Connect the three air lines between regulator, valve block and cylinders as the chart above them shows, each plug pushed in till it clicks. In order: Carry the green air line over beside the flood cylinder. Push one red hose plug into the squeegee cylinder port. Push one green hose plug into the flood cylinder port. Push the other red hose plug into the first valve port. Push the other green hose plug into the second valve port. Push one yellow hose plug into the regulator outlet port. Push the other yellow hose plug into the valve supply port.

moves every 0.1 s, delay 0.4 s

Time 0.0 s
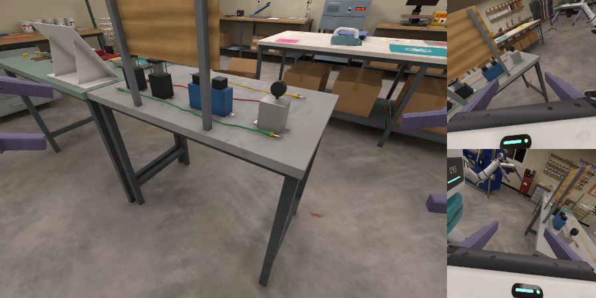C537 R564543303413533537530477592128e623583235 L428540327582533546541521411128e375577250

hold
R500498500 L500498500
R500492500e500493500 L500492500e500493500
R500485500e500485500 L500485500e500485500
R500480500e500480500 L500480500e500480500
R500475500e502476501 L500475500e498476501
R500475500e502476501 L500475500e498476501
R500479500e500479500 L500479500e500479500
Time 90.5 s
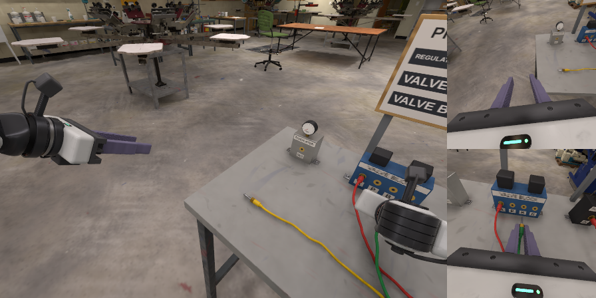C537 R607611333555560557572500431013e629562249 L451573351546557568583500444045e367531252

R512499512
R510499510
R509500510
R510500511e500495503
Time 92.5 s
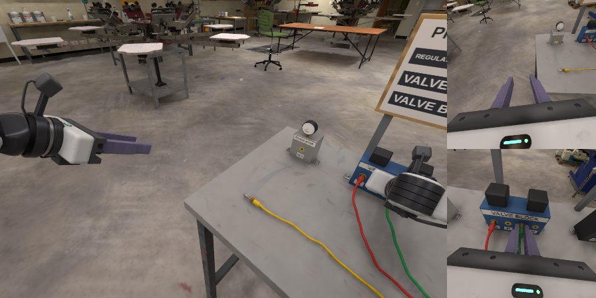C537 R620611347555561557572500430013e629559250 L451573351546558568583500444045e367531251

hold
hold
hold
hold
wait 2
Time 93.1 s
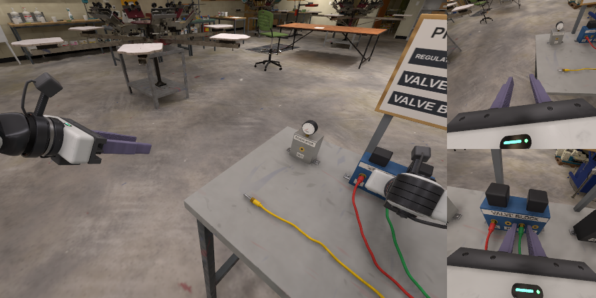C537 R620610347555561557572500430028e629560250 L451573351546557568583500444045e367531252

R493490494500498500500
R485479488500496500500
R476472485501491500500
R467473487500486500503
R463481492500484500500
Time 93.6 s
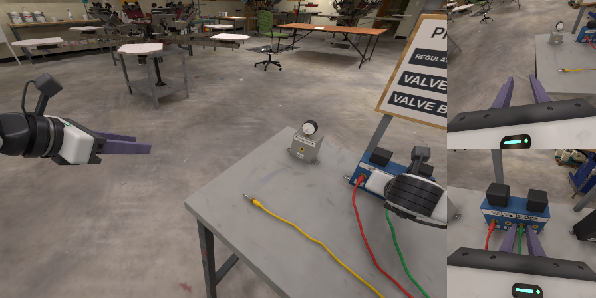C537 R619609346555561557572500431028e629559249 L451573351546558568583500444045e367531251

R461491498500482500505
R461498502500481501500
R462502503500481501500
R463503503501482500500
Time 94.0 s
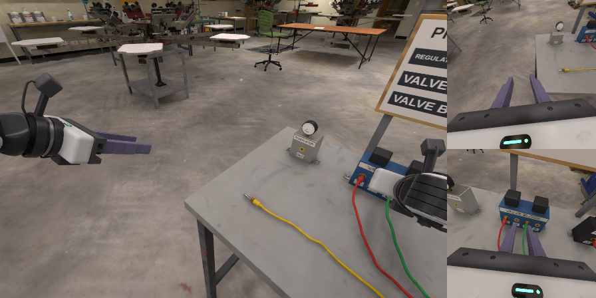C537 R605598341543560567584500446028e632555245 L451573351546557568583500444045e367531252

R462502503501482500503e500499500
R461502504500481500500e500497502
R462502503500481500500
R462503502500481501500
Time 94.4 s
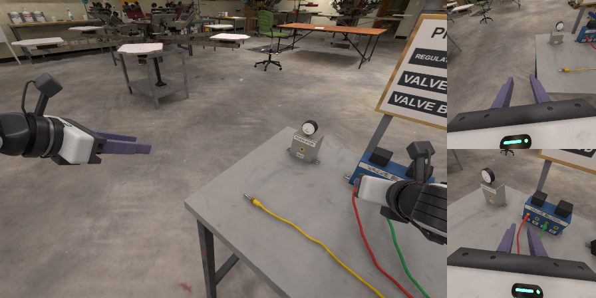C537 R589598341523560577596500471033e632555244 L451573351546557568583500444045e367531252

R462502502500481501504
R462502502501481500500
R462502501501481500500
R462502501500481500500
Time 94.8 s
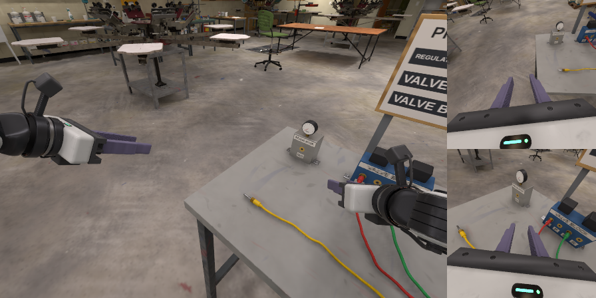C537 R572599343500560580600500499036e632555245 L451573351546558568583500444045e367531252

R463502501500482500503e496498511
R464504500500482501500e495499511
R465507500500481501500e495500511
R465510499500481500500e494500513
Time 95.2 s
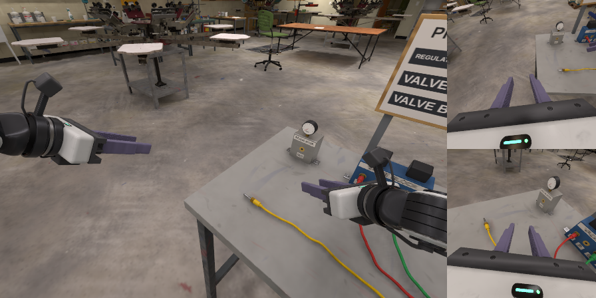C537 R555600343478560577596500528040e631556247 L451573351546557568583500444045e367531252

R467511499501482500500e492499515
R470513499501483500500
R475513499500484500500
R484509499500490500500
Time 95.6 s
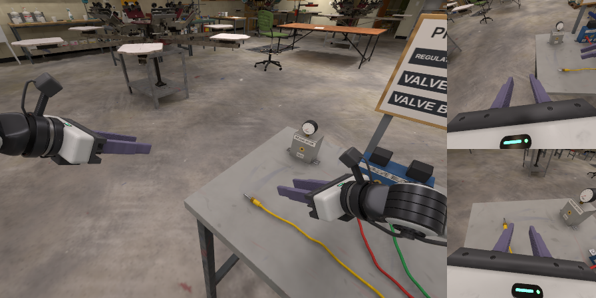C537 R539603343457559568585500553043e628556253 L451573351546558568583500444045e367531252

R493504500500495500500
R498502499
hold
hold
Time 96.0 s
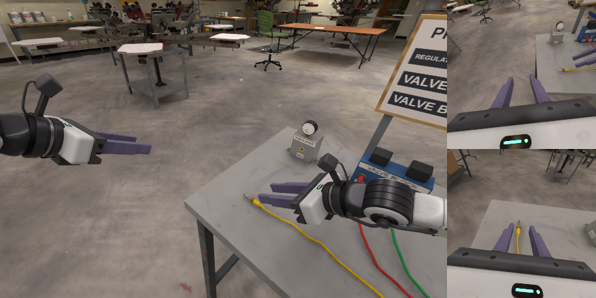C537 R528608343443559558571500570043e625556259 L451573351546558568583500444045e367531251

R500500500
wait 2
R496509504500500500483
R492519508
R491521508500499500500
R493518507
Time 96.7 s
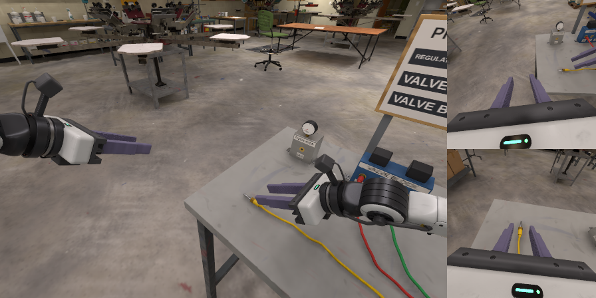C537 R528609343442559556570500572043e625555259 L451573351546557568583500444045e367531252

R496516505
R497514503
R498509502
R499504501
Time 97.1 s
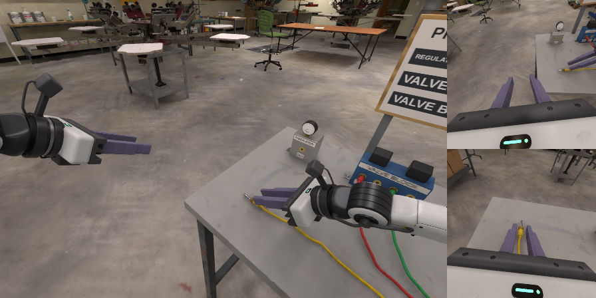C537 R525616346442559556569500572026e621560263 L451573351546558568583500444045e367531251

R500501500
hold
R501500500500500500474
hold
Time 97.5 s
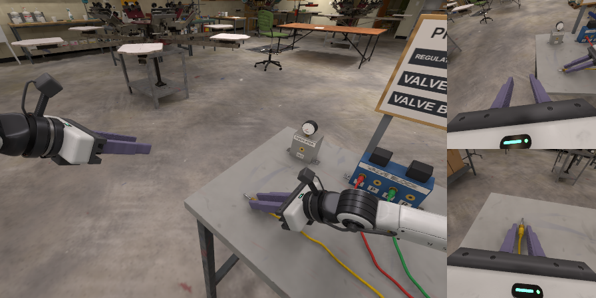C537 R523621347442559556569500572026e619563264 L451573351546558568583500444045e367531252

R500500500
hold
hold
hold
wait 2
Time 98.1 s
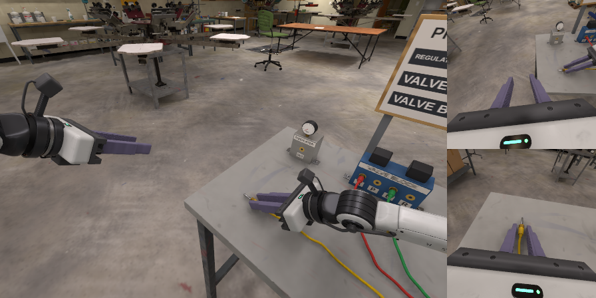C537 R524621347442559556569500572013e619563264 L451573351546557568583500444045e367531252

R504487502500504500500
R508475504500508500500
R511472507500512500500e503497497
R512476511500516500500e500501500
R513482514500518500500e495508503
R512489515500519500500e492511506
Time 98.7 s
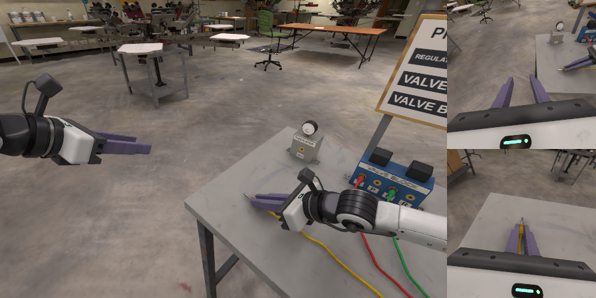C537 R525617348444559558572500569013e620563263 L451573351546558568583500444045e367531251

R512493515501519500500e489510509
R511496515501519500500
R511498514500519500500
R511499514500518500500
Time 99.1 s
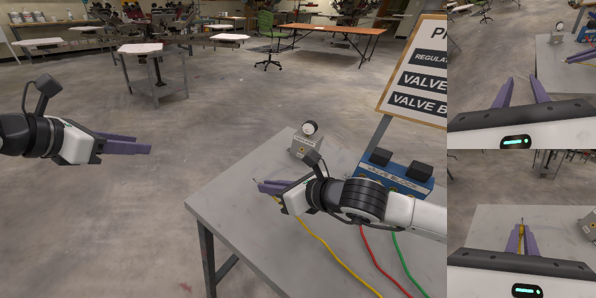C537 R530608353460559570587500550013e619565264 L451573351546558568583500444045e367531252

R511500513500518500500
R511500513500519500500
R511500513500519500500
R511500513500518500500e478499518
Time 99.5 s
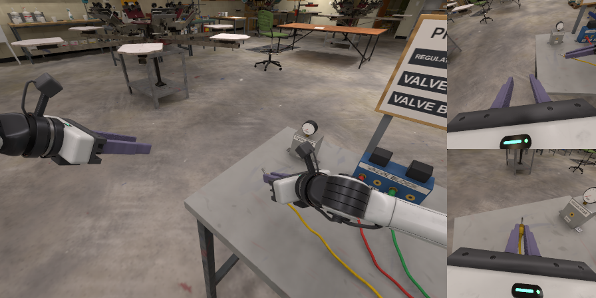C537 R535606359481559578597500524013e612569269 L451573351546558568583500444045e367531252

R511500512500518500500e479491520
R511499512500518500500e478489520
R511500512500518499500e476492518
R511500512500518500500e475490518
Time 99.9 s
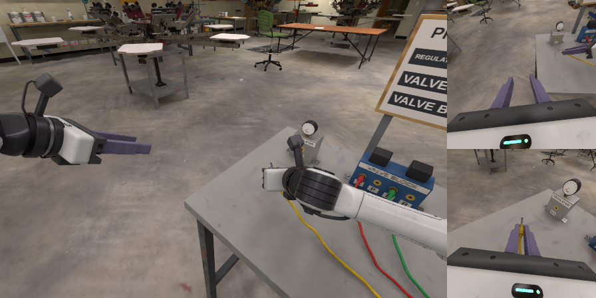C537 R540607365503559580600501496013e603572276 L451573351546558568583500444045e367531252

R511501511500519500500e475485518
R512501512500518500500e474481518
R513502513500518500500e473481516
R514503514499518500500e472482514
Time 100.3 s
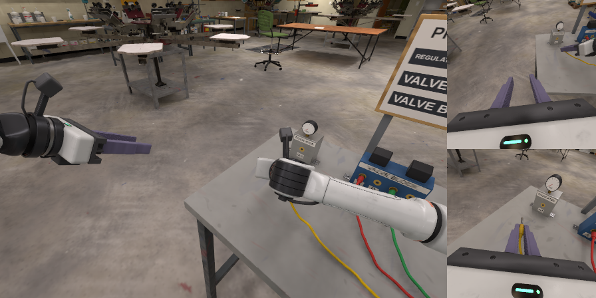C537 R545607370525559577595500468013e593567284 L451573351546558568583500444045e367531252

R515507515499516500500e473486511
R516509516500513500500e477491507
R511506511501507500500e486494504
R505503505e495494503
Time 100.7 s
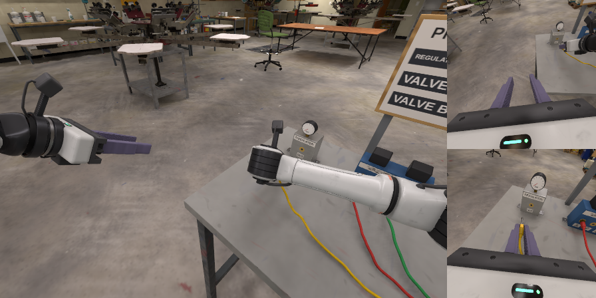C537 R551608376546559566582500443013e580559291 L451573351546557568583500444045e367532252

R502501502500500501500e500497501
hold
hold
hold
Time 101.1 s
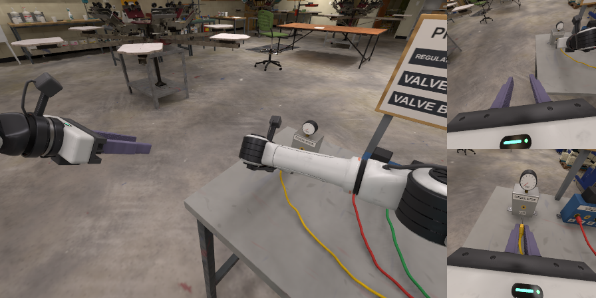C537 R556610381556559558572500431013e574556294 L451573351546558568583500444045e367531252

hold
R507501507e500496501
R515501515499501500500e497491502
R517500517e496494502
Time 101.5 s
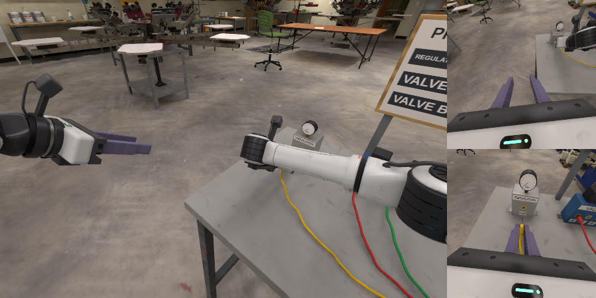C537 R556611382556559558572501431013e574556294 L451573351546557568583500444045e367531252

R514500515e499497500
R511500512
R509499510
R509500510
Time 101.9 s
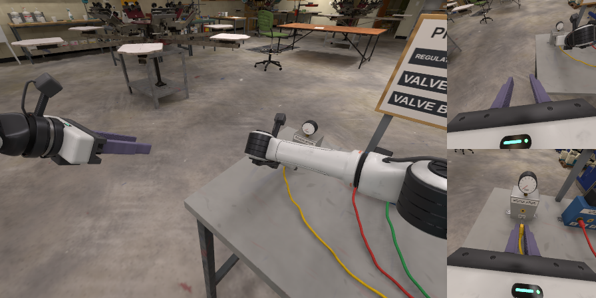C537 R561611387556560557571500430013e573554294 L451573351546557568583500444045e367531251

R510500511
R512500512
R516500515
R518500517
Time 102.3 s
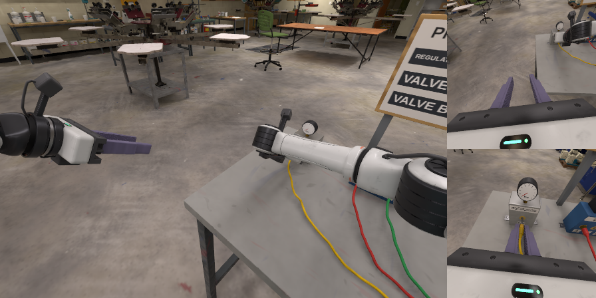C537 R566611392556560557571500430013e572553295 L451573351546557568583500444045e367531252

R519500519
R519500518
R514501513
R506500505
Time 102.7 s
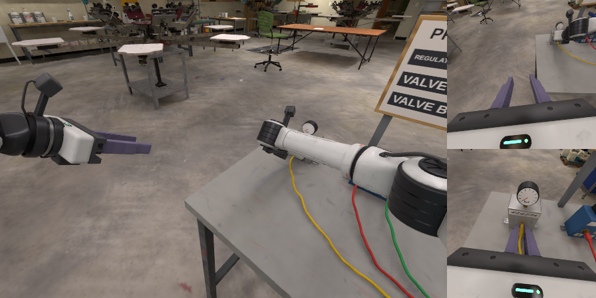C536 R569611395555562555571499430013e570554296 L451573351546557568583500444045e367532253

R502500501
R500500499
R499501498
hold
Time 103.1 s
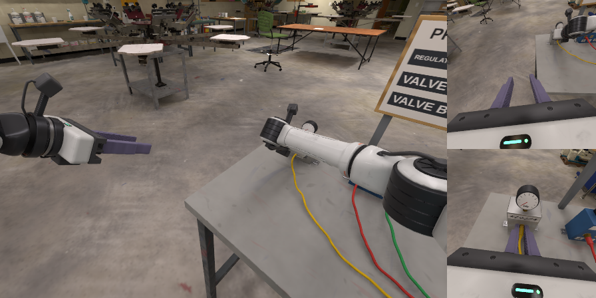C537 R570611397555562556571499430013e569554295 L451573351546557568583500444045e367531252

hold
hold
R499501498500500500515
hold
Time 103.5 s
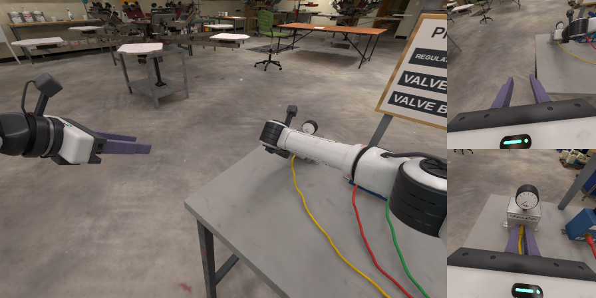C537 R570611396556560557572500430013e570554295 L451573351546558568583500444045e367531252

hold
hold
hold
hold
hold
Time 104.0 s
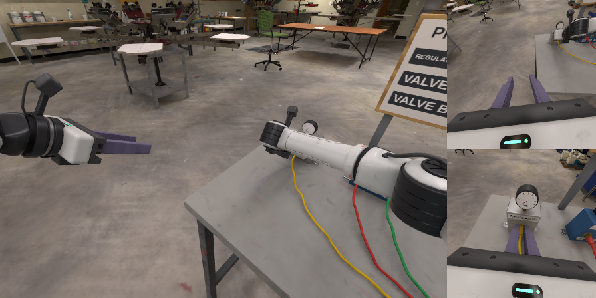C537 R570611396556560558572500430028e571554294 L451573351546557568583500444045e367531252

hold
R493489495500499500500 L504493508503500499500
R488478489500497500500 L509485518507500499500
R487470481500493500500 L516477526511502498500
R490467474500489500503 L525471530514503497500
R498470471500486500500 L533467528515505496500
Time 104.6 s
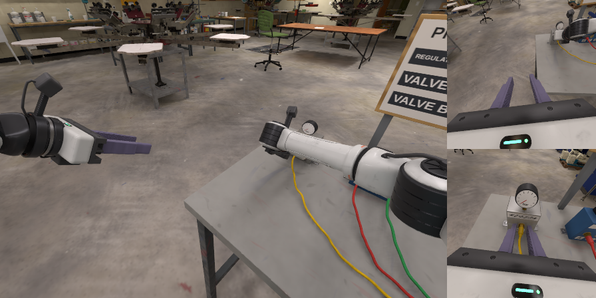C537 R569611395556560557572500430028e572553295 L451573351546557568583500444045e367531252

R506477471500484500505 L538468522515508495500
R511483471500483500500 L543471516513510495500
R513485472500482500507 L546474510512512495500
R514486473500482500500 L548478503510513496500
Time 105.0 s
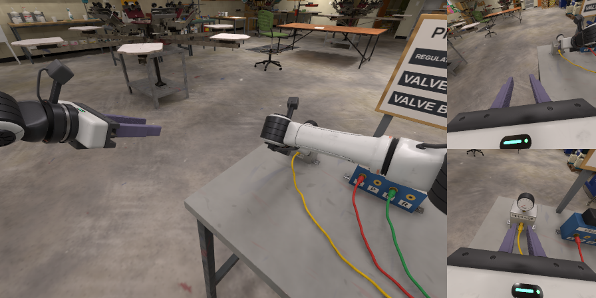C537 R564597386547559565580501441028e589545290 L460562363550543575581507442045e372527262

R513487472499483500500 L549482497509514496500
R513487472500483500500 L550487492507515496500
R513486472500482500504 L550492487505516497500
R513487471500482500500 L550495482504517498500
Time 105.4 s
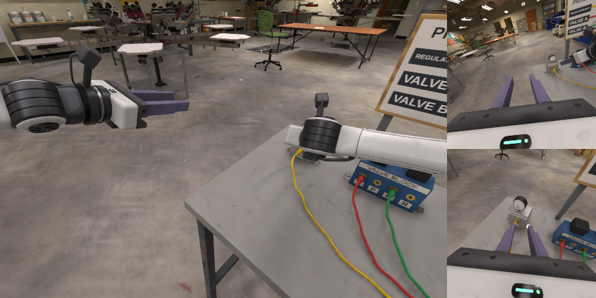C537 R568589373529559576593501464035e612541276 L479550369565525572571514431045e379526273

R513486471500482500500e528494448 L550498479503518499500e513495512
R513487471500482499500e523495447 L548504476502518500500e528486519
R512487471500482500504 L551509470501520501500e534479520
R514487471500483500500 L546509470500518502500e532482517
